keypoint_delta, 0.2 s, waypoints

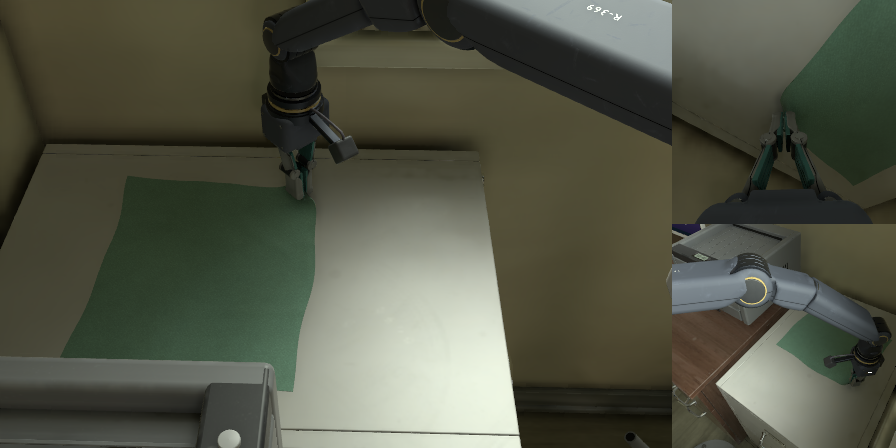R -51 712 763, 0 100 0, -75 0 -66, 2. Camera 739, 0 72 70, 100 0 0

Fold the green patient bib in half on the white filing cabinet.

R499497499503500502496499496
